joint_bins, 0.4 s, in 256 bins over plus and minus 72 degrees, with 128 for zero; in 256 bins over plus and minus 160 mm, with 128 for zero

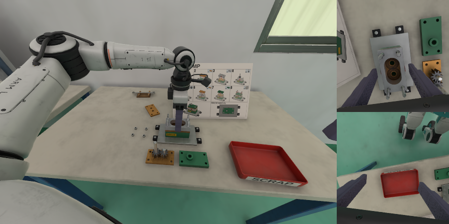R joints 145 47 -116 96 -52 103 -135, 400 -259 273, 0 1 -100, 0 100 1, 128. L joints 110 30 -106 88 -72 85 -15, 500 142 88, 0 0 -100, -94 -33 0, 77. Torso joints 299. Base. Head 24 38. Camera 149 35 430, 72 32 -62, 40 -92 0

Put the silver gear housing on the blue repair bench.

128 128 128 128 128 128 128 255 126 128 127 129 126 126 129 74 128 128 128 128 128 128
